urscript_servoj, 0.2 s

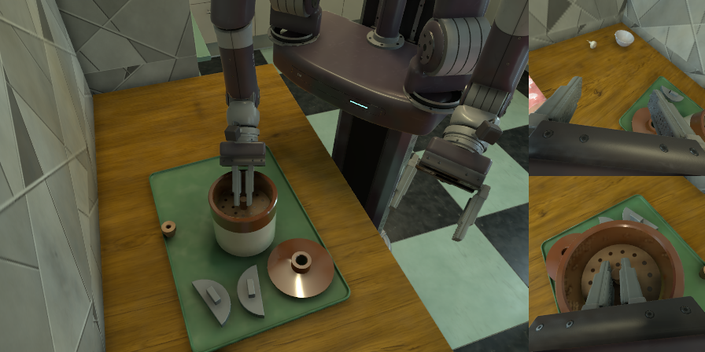R joints -15 38 35 115 155 56 -4, 434 -7 127, 56 51 -65, 68 -74 0, 15. L joints 48 -16 58 135 -42 -57 -172, 345 321 273, 86 12 -50, 18 -98 7, 94. Torso joints 782. Base. Camera 798 385 779, -50 -46 -73, -67 74 0
servoj([-0.2622, 0.6570, 0.6040, 2.0146, 2.7066, 0.9822, -0.0754]) # right
rq_move(215) # right
servoj([0.8452, -0.2796, 1.0050, 2.3515, -0.7279, -1.0006, -3.0076]) # left
rq_move(0) # left
set_torso([0.782])
set_base([0.000, 0.000, 0.0000])

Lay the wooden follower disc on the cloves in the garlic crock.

servoj([-0.2679, 0.6036, 0.6503, 1.9941, 2.7046, 0.9480, -0.0608]) # right
rq_move(175) # right
servoj([0.8459, -0.2670, 0.9652, 2.3763, -0.7295, -0.9989, -3.0057]) # left
set_torso([0.777])
